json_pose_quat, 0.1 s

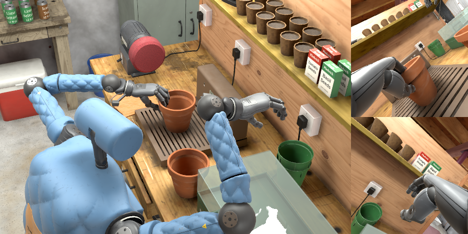R 586 -209 387, 57 -8 -82, 80 -15 58, 46, tips 17 15 123, 26 78 125, 6 79 125, -15 79 121. L 498 298 132, 50 -31 -81, -69 44 -58, 3, tips 17 -36 123, 24 -55 124, 6 -56 124, -14 -68 120. Camera -194 -1037 1237, 39 69 -61, 87 -49 0
{"right": {"position": [0.586, -0.209, 0.387], "rotation": [0.226, 0.732, 0.610, 0.202], "gripper": 0.046, "thumb": [0.017, 0.015, 0.123], "index": [0.026, 0.078, 0.125], "middle": [0.006, 0.079, 0.125], "ring": [-0.015, 0.079, 0.121]}, "left": {"position": [0.498, 0.298, 0.132], "rotation": [0.150, -0.459, 0.834, -0.267], "gripper": 0.003, "thumb": [0.017, -0.036, 0.123], "index": [0.024, -0.055, 0.124], "middle": [0.006, -0.056, 0.124], "ring": [-0.014, -0.068, 0.120]}}

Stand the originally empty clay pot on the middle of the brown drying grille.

{"right": {"position": [0.585, -0.209, 0.387], "gripper": 0.047, "thumb": [0.017, 0.016, 0.123], "index": [0.027, 0.077, 0.125], "middle": [0.006, 0.078, 0.125], "ring": [-0.016, 0.078, 0.121]}, "left": {"position": [0.498, 0.297, 0.131], "rotation": [0.152, -0.458, 0.833, -0.271], "gripper": 0.000, "thumb": [0.018, -0.042, 0.120], "index": [0.024, -0.051, 0.123], "middle": [0.006, -0.054, 0.123]}}
